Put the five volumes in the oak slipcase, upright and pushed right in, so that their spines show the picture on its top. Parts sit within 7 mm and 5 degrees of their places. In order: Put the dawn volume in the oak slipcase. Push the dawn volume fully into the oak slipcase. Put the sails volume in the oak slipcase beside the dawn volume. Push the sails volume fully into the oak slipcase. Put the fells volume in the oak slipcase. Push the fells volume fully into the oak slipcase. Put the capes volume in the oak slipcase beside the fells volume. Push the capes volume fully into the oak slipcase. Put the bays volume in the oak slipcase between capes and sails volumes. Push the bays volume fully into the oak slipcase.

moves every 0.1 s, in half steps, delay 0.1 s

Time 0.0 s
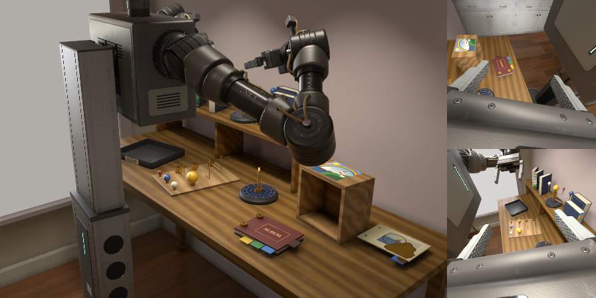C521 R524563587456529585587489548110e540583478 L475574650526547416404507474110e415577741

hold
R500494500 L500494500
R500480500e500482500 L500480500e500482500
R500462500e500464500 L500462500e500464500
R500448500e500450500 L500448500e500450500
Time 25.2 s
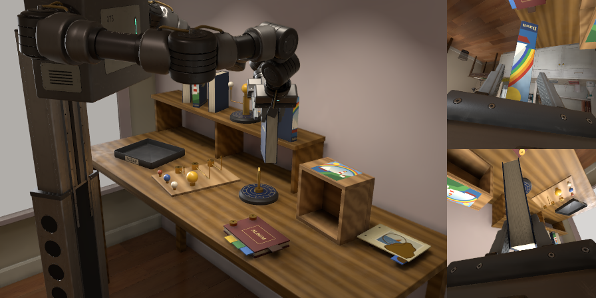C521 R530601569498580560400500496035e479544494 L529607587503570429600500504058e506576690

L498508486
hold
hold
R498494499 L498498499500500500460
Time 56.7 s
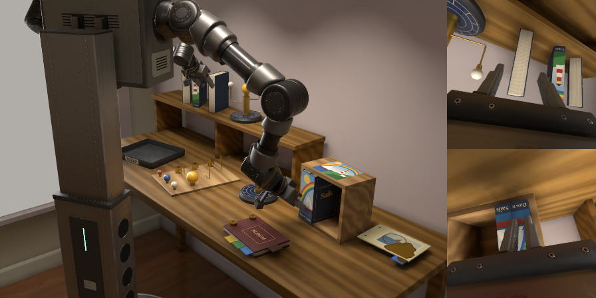C521 R561685597562569536450500586013e536582550 L477617749539570559416500555061e384597711

hold
hold
hold
R491496496 L506506507
R481492489 L513512519
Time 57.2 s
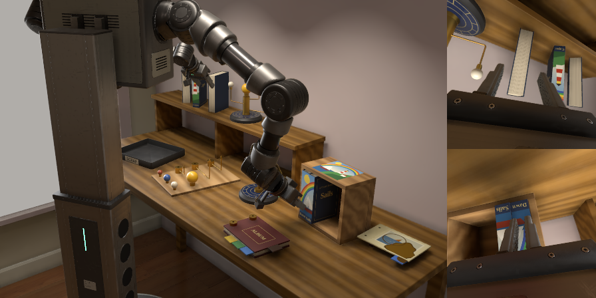C521 R561685597562569536450500586013e536582550 L477617749539570559416500555061e384597711

R462492478 L523524537
R453490474 L530530549
R456492476 L533538557500498500500
R471492482 L535536558
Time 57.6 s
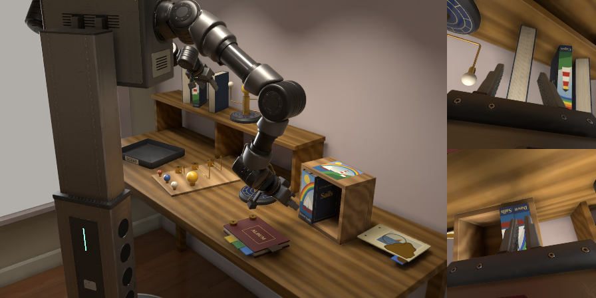C521 R554684594562569536450500586013e534582548 L482623756538571559416500554061e386592715

R486498492 L528528546
L522518530
R500500500 L509508513
hold
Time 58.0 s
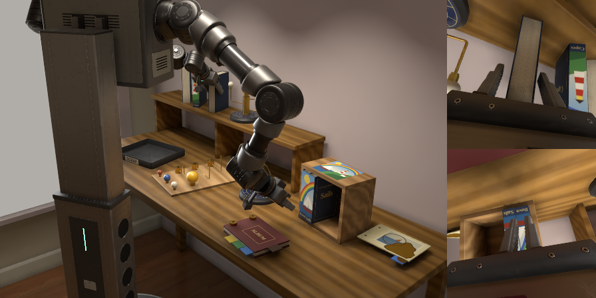C521 R551683592562569536450500586013e532582546 L487628764538571560416500554061e391586717

R498498499
L498500499500500500460
L500500500500500500460
L500500500500500500460
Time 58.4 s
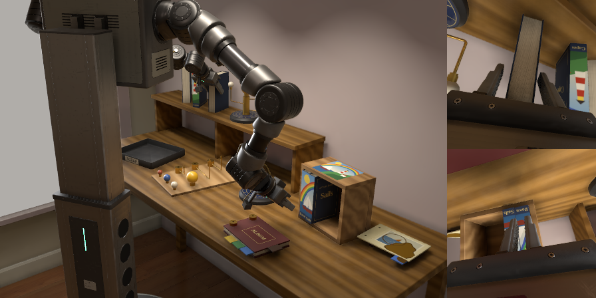C521 R551683592563569536450500586013e532582546 L487628764538571560416500554061e392586717

L500500500
L500500500500500500460
L500500500500500500463
hold
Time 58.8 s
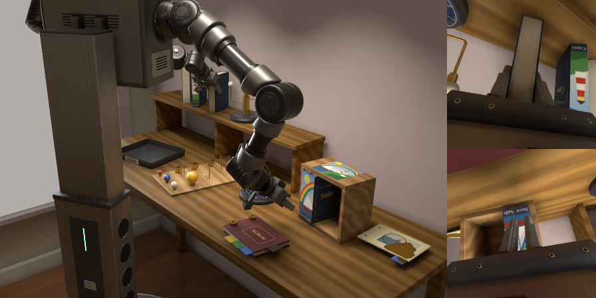C521 R551683592563569536450500586013e532582546 L487628764538571560416500554037e392586717

hold
R494496519498490499500 L497486497500502500500
R484492541497478501500 L493476490500508500500
R470486574497460501500 L478468470501522498500
R461482594497448503500 L462470448503538493500e421532519
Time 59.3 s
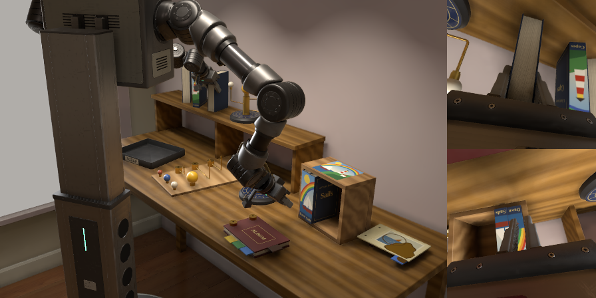C521 R549682597559570541442501581013e533582546 L487626763540572557418500557037e391586717

R454476606497440503500 L446472427506550492500e397540519
R449470606497440503500 L441474418506556492500e394534515
R448464604497438503500 L449478410506558492500e405526510
R450458600497438503500 L461482407503560493500e422516508
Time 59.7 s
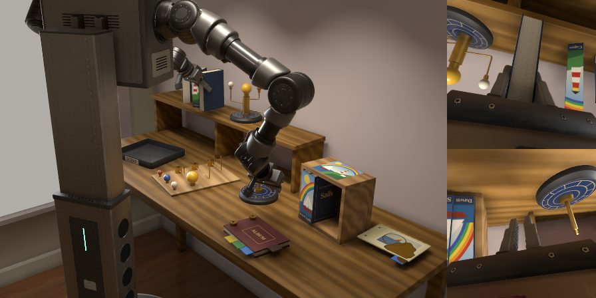C521 R541678618538572558415502553013e541578553 L476622749560569542442502581037e374593720

R450450594497438501500 L480486400502560495500e447506506
R448442590497440501500 L495488395503560497500e471500506
R444430584498440499500 L517492387503560497500e500496504
R443418577500440500500 L531492384503562499500e525490503
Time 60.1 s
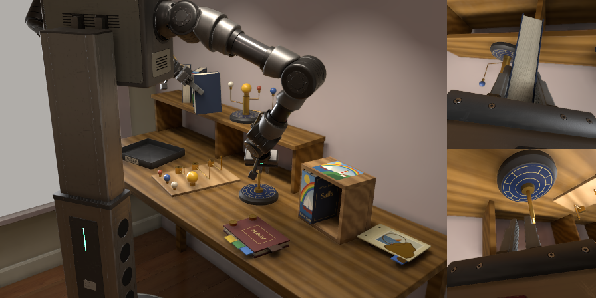C521 R531667637512573567401502514013e550569561 L473621730572567515479501598037e363595721

R444410569500440500500 L541492382503562499500e547486499
R447406564500442500504 L546492380502560501500e561482497
R447400557501444498500 L547496378502560501500e571480493
R453394551501444498517 L546494380502560501500e579474490
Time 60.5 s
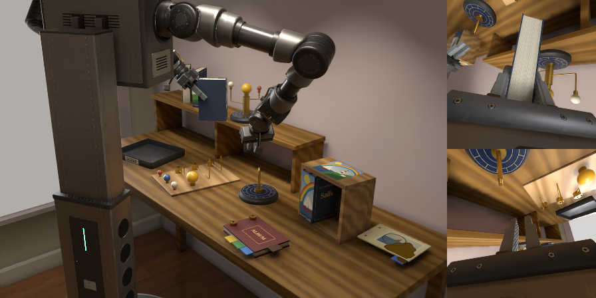C521 R520650650486573566403504475013e557555568 L481621707571569485520500598037e371592721

R461386542502444501500 L543494381502560501500e584470485
R471384531501446503523 L540494389502556501500e586468480
R486380516500448504500 L533494409500546500500e573472480
R498382505499452506518 L523494436500534500500e554478483
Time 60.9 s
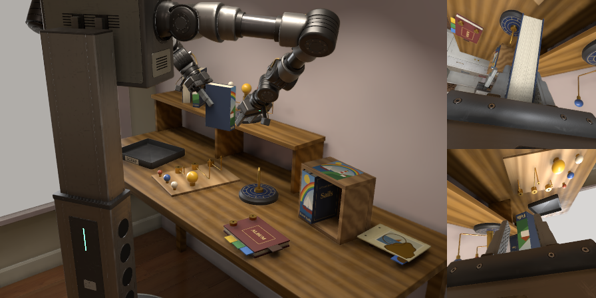C521 R513628658463573558419504442050e560541572 L489622685558571460557500582037e388586719

R505406498499462506500 L511494467501518498500e526488492
R503434497499474506500 L501494487499506497500e505496498
R501466498
hold
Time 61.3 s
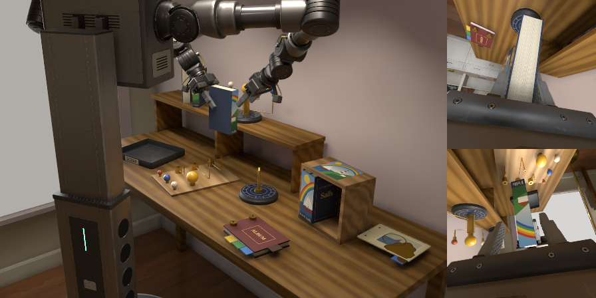C521 R514612658448571547434501425062e560528573 L491622678553572454566500575037e396583716

R500498500
R501500498502500501500 L500494500497500497500
hold
hold
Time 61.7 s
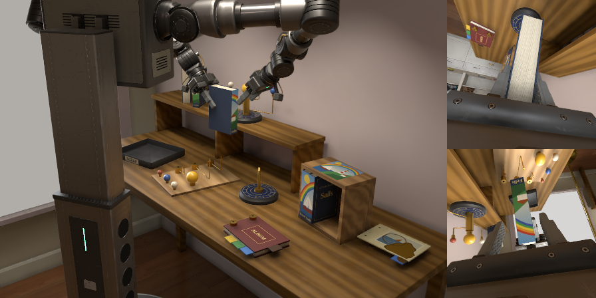C521 R515611658447571547435501424062e560527573 L491621678553571454566500576037e395583716

hold
hold
hold
L499494497
R496500498
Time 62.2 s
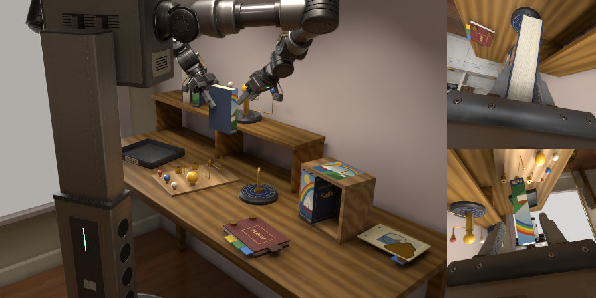C521 R515611658447571547435501424062e560527572 L491621679553571454566500576037e395583716

hold
hold
hold
R490504507
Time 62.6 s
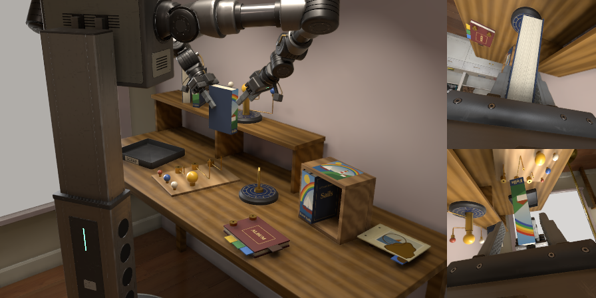C521 R514611658447570547435501424062e560527573 L491621678553571454566500576037e395583716

R483510514
R467522529
R454532538
R446538546
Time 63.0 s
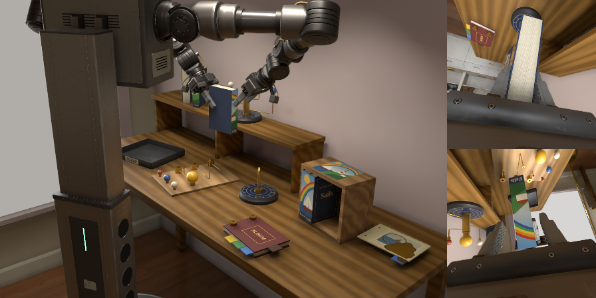C521 R510614662447570547435501424062e561534573 L491621678553571454566500576037e395583716

R447536544497500501500
R457528535
R471518524
R486508511
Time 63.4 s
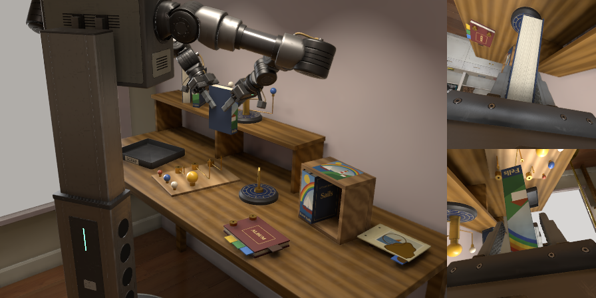C521 R501621670446571546435500424062e559559580 L491621678553571454566500576037e395583716

hold
hold
R499500497500498500460
R498500499500498500460
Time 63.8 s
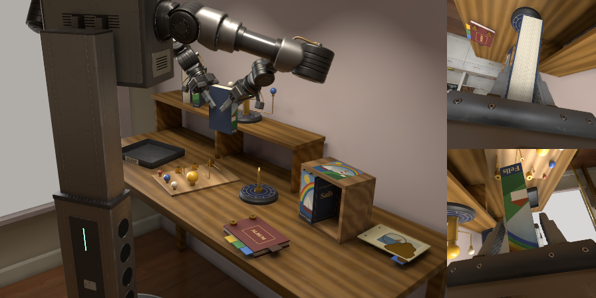C521 R500621671446571546435500424062e559563581 L491621678553571454566500576037e395583716

R498498499500500500460
R498498499500500500460
R498498499500500500490
R498498499502500501490
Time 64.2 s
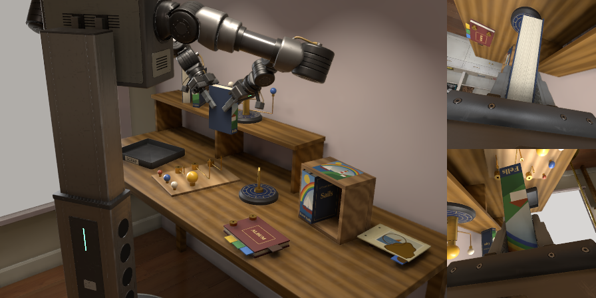C521 R500622671446571546435500424037e559563581 L491621678553571454565500576037e395583716

R498498499500500500490 L498496499499502497500
L498496499
hold
hold
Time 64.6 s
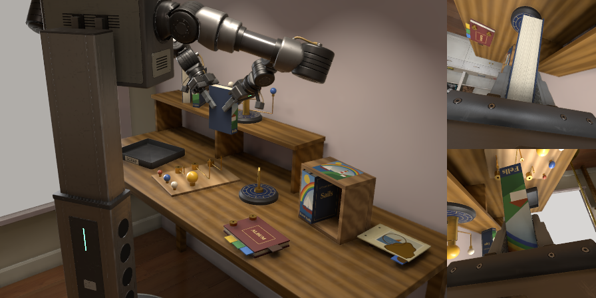C521 R500622671446571546435500424037e559563581 L491621678554571454565500576037e395583716

hold
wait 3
R501498498
hold
hold
